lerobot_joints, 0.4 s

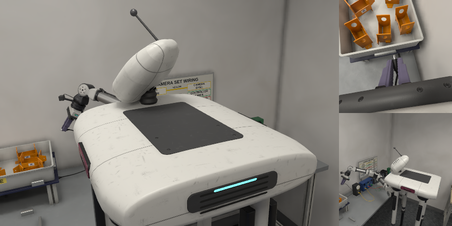R joints 26 103 -78 66 117 -77 -48, 880 205 297, 14 56 -82, 99 -3 15, 11. Torso joints 604. Base. Camera -637 278 838, 87 -37 -32, -40 -92 -3
{"j1.pos": 26.3, "j2.pos": 103.2, "j3.pos": -77.8, "j4.pos": 65.6, "j5.pos": 116.8, "j6.pos": -76.6, "j7.pos": -48.4, "grip.pos": 10, "t1.pos": 603.9, "forward.pos": 0.0, "left.pos": 0.0, "turn_left.pos": 0.0}

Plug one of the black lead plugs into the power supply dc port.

{"j1.pos": 27.6, "j2.pos": 109.5, "j3.pos": -72.5, "j4.pos": 62.3, "j5.pos": 120.1, "j6.pos": -76.3, "j7.pos": -39.9, "grip.pos": 0, "t1.pos": 604.2, "forward.pos": 0.0, "left.pos": 0.0, "turn_left.pos": 0.0}
